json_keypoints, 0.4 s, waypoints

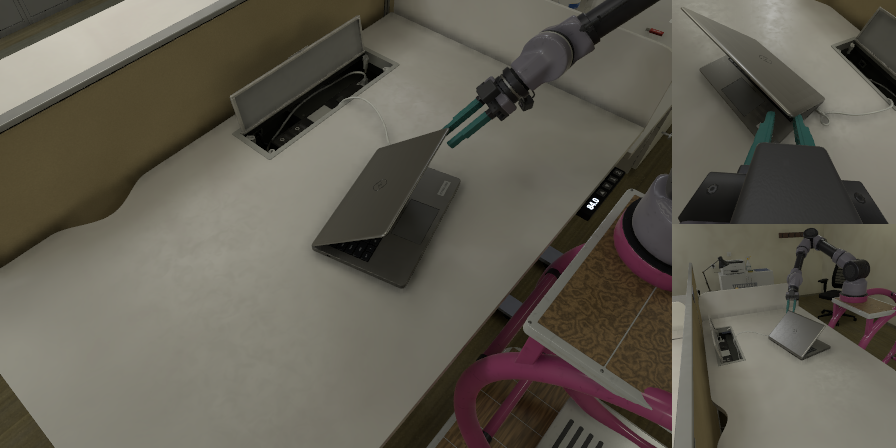R 673 -110 132, 39 61 -68, 84 -54 0, 27. Camera 267 671 922, 43 -45 -79, -74 -67 -2
{"arm": {"points": [625.6, -183.5, 213.8, 653.2, -97.1, 131.8, 692.6, -122.4, 131.8]}}

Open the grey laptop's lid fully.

{"arm": {"points": [607.1, -122.6, 205.8, 634.5, -36.0, 124.0, 673.7, -61.0, 123.9]}}
